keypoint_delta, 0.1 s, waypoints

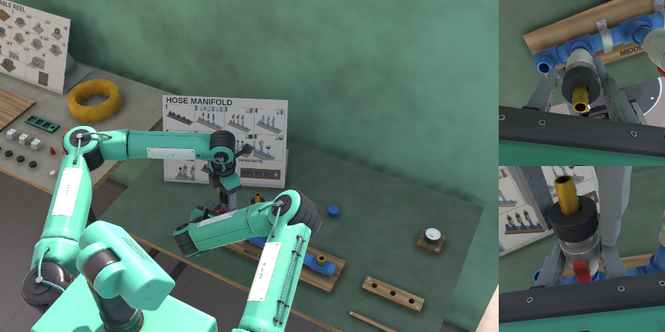R -128 1311 1114, 45 34 83, 88 0 -48, 41. L -125 1268 1115, -1 100 0, 52 0 -86, 56. Base. Camera 1443, -3 71 70, 100 5 0

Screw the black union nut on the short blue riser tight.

R501500500507502494491502504 L499500501501500499500500499 B500500500
